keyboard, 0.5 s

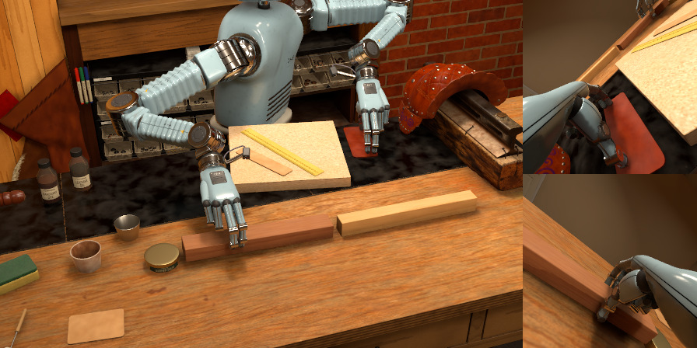R -91 968 1260, 5 98 -21, 23 -21 -95, 51, tips 16 56 128, 26 123 128, 7 123 127, -10 65 57, -22 62 51. L 267 988 1730, 1 100 0, -7 0 100, 108, tips 16 -27 126, 26 -153 127, 8 -157 126, -9 -63 72, -21 -61 63. Camera 1927, -2 54 84, 100 3 0

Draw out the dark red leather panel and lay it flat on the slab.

R> d2 x15 L> d9 w6 q16 thumb 0 1 1 middle -1 3 1
